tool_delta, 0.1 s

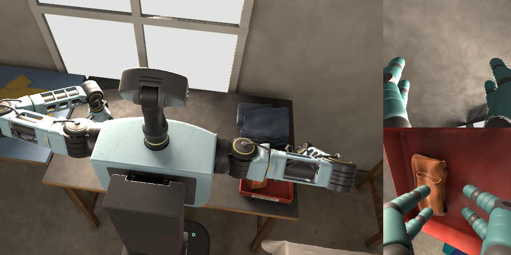R 373 1239 632, -44 90 6, 89 44 -13, 43, tips 19 -30 131, 19 29 131, -19 30 131, -19 -29 131. L -342 1117 779, 0 100 0, -85 0 53, 112, tips 19 66 131, 19 -66 131, -19 -66 131, -19 66 131. Base. Camera 2048, 2 82 57, 100 -2 0

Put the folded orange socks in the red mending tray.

R501489482494502505501t500499500i500501500m500501500r500500500 L500500500500500500500t500500500i500499500m500500500r500500500 B500500500
